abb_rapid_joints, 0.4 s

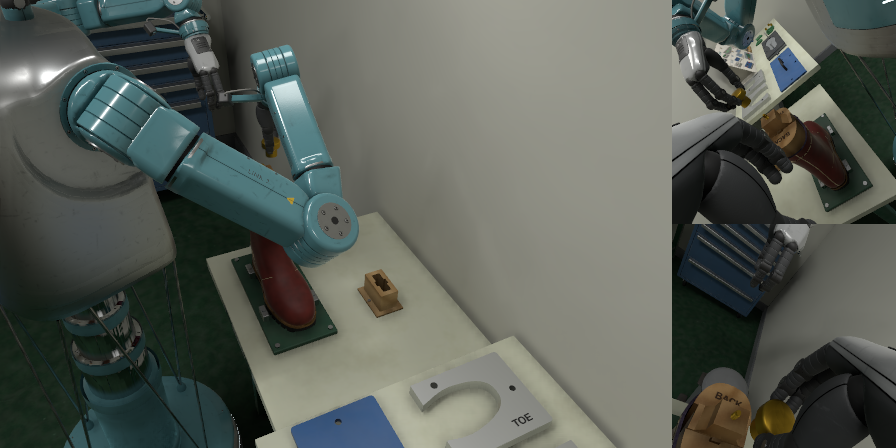R joints 40 43 -29 136 62 -90 17, 377 -142 388, 0 4 -100, 68 73 3, 30, tips 16 24 124, 21 68 126, 4 69 125. L joints 77 41 -69 100 106 -76 -50, 422 110 382, 0 0 -100, 26 97 0, 48, tips 15 -16 125, 21 -79 125, 4 -78 125. Torso joints 379. Base. Camera -256 -856 924, 60 51 -62, 65 -76 1
T_ROB_R: MoveAbsJ [40.1,42.7,-29.0,136.3,61.7,-89.7,16.8], vmax, fine, tool0;
T_ROB_R: g_MoveTo 29.7;
T_ROB_R: Set_thumb [15.6,23.7,124.3];
T_ROB_R: Set_index [21.5,68.1,125.6];
T_ROB_R: Set_middle [4.0,68.8,124.8];
T_ROB_L: MoveAbsJ [77.0,41.1,-69.3,100.3,106.5,-76.2,-50.0], vmax, fine, tool0;
T_ROB_L: g_MoveTo 47.8;
T_ROB_L: Set_thumb [15.3,-15.5,124.6];
T_ROB_L: Set_index [20.8,-78.8,125.1];
T_ROB_L: Set_middle [4.0,-77.8,124.8];
Set_torso [378.7];
Set_base [0.0,0.0,0.0];

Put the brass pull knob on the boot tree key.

T_ROB_R: MoveAbsJ [41.7,38.4,-34.9,135.1,57.9,-90.5,15.4], vmax, fine, tool0;
T_ROB_R: g_MoveTo 14.8;
T_ROB_R: Set_thumb [17.7,42.6,119.3];
T_ROB_R: Set_index [20.9,55.3,121.5];
T_ROB_R: Set_middle [4.2,63.1,123.0];
T_ROB_L: g_MoveTo 48.2;
T_ROB_L: Set_thumb [15.0,-15.2,124.1];
T_ROB_L: Set_index [20.8,-79.4,125.1];
Set_base [0.0,0.1,0.0];
